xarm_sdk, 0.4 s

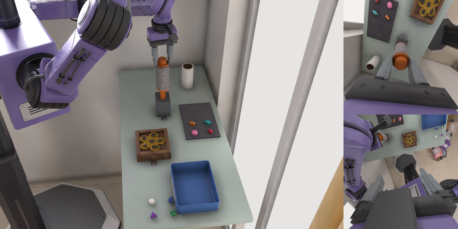R 355 -123 504, 0 0 -100, -43 -90 0, 94. L 498 -79 246, 0 0 -100, -96 28 0, 42. Base. Camera -57 -1054 980, 39 64 -66, 86 -52 1
right.set_servo_cartesian([355.0, -122.6, 503.6, 179.8, -0.1, -25.6])
right.set_gripper_position(850)
left.set_servo_cartesian([498.2, -79.5, 245.8, -179.8, 0.2, -106.4])
left.set_gripper_position(380)
base.move(0.0, 0.0, 0.0)

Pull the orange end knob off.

right.set_servo_cartesian([355.0, -122.5, 503.6, 179.8, -0.1, -25.6])
left.set_servo_cartesian([498.2, -79.6, 245.4, -179.8, 0.1, -106.4])
left.set_gripper_position(1)
base.move(-0.3, 0.0, 0.0)
